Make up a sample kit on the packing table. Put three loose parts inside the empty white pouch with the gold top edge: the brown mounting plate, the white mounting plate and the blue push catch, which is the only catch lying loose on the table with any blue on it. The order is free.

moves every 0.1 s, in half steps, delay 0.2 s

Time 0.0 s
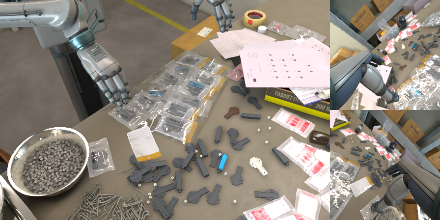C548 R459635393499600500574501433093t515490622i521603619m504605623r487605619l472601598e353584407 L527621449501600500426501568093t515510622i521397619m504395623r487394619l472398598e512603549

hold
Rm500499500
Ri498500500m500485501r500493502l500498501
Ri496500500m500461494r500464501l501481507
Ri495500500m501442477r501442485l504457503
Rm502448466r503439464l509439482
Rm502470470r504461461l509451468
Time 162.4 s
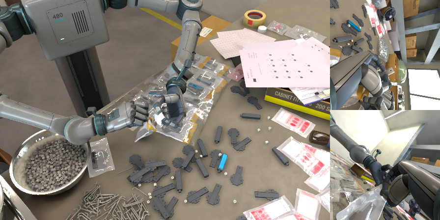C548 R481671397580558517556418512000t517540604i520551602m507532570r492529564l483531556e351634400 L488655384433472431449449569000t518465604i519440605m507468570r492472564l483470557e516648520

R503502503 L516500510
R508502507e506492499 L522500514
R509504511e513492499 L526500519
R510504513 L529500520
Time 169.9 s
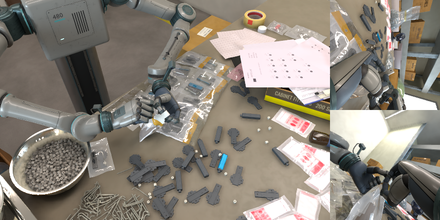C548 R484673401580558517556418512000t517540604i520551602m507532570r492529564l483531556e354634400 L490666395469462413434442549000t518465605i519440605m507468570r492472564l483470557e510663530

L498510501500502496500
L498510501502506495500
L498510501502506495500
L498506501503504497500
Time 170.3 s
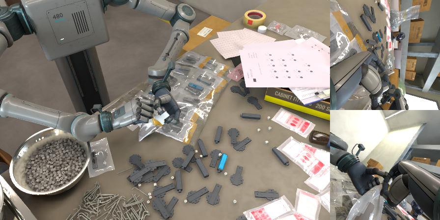C548 R484673401580558517556418512000t517540604i520551602m507532570r492529564l483531556e354634400 L490667395466463413434444550000t518465605i519440605m507468570r492472564l483470557e510664530

hold
hold
hold
hold
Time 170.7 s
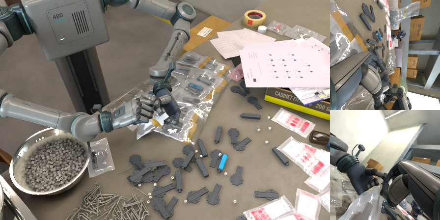C548 R484673401580558517556418512000t517540604i520551602m507532570r492529564l483531556e354634400 L489668395464465414434444550000t518465605i519440605m507468570r492472564l483470557e510663531

hold
hold
hold
hold
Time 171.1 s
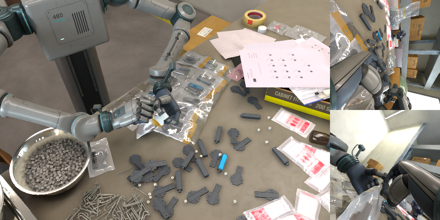C548 R484673401580558517556418512000t517540604i520551602m507532570r492529564l483531556e354634400 L489668395464465414434444550000t518465605i519440605m507468570r492472564l483470557e510663531

hold
hold
hold
hold
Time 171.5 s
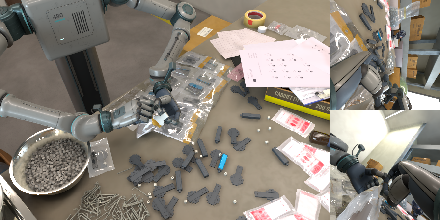C548 R484673401580558517556418512000t517540604i520551602m507532570r492529564l483531556e354634400 L489668395464465414434444550000t518465605i519440605m507468570r492472564l483470557e510663531

hold
hold
hold
hold
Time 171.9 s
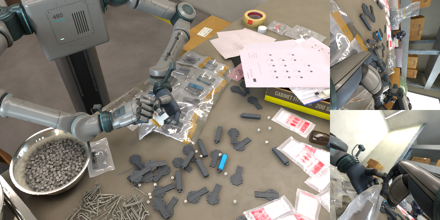C548 R484673401580558517556418512000t517540604i520551602m507532570r492529564l483531556e354634400 L489668395464465414434444550000t518465605i519440605m507468570r492472564l483470557e510663531

hold
hold
hold
hold
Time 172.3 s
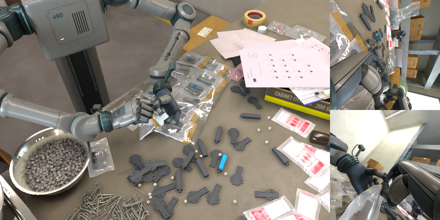C548 R484673401580558517556418512000t517540604i520551602m507532570r492529564l483531556e354634400 L489668395464465414434444550000t518465605i519440605m507468570r492472564l483470557e510663531

hold
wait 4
L502494499499498503500
L502486499500496504500
L500480500502496505500
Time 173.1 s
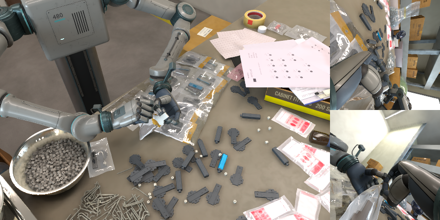C548 R484673401580558517556418512000t517540604i520551602m507532570r492529564l483531556e354634400 L489668395464465414434444550000t518465605i519440605m507468570r492472564l483470557e510663531

L501480502505498506500
L503478501506498508500
L503480501505496506500
L503488501503498503500
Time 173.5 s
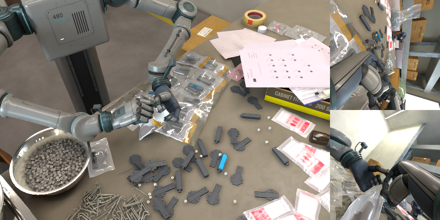C548 R484673401580558517556418512000t517540604i520551602m507532570r492529564l483531556e354634400 L490664395468465412436440547000t518465605i519440605m507468570r492472564l483470557e511660530

hold
L500500500500500500500
hold
hold
L500496500
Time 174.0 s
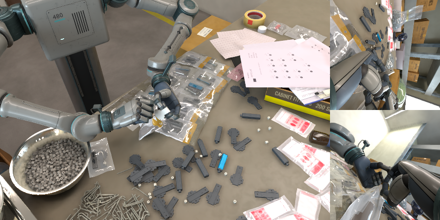C548 R484673401580558517556418512000t517540604i520551602m507532570r492529564l483531556e354634400 L490662395470466411436437545000t518465605i519440605m507468570r492472564l483470557e513658530

L500492500
L500486500
R497498499 L503482501
R491494500 L503480501
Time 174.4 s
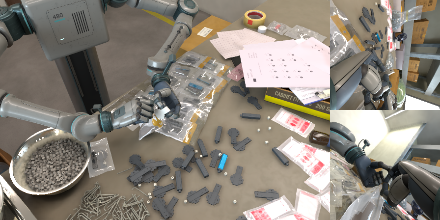C548 R484673401580558517556418512000t517540604i520551602m507532570r492529564l483531556e354634400 L490660395470466411436437545000t518465605i519440605m507468570r492472564l483470557e513657530

R487488500 L503478501
R486486498 L503478501
R486486498 L502478499
R484486499 L502482499
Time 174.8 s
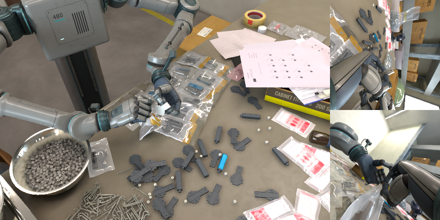C548 R482670400580558517556418512000t517540604i520551602m507532570r492529564l483531556e352633400 L491656395470467411436438545000t518465605i519440605m507468570r492472564l483470557e514654530

R484486499 L503482501
R484486499 L503488501
R484488499
R488492497 L500498500
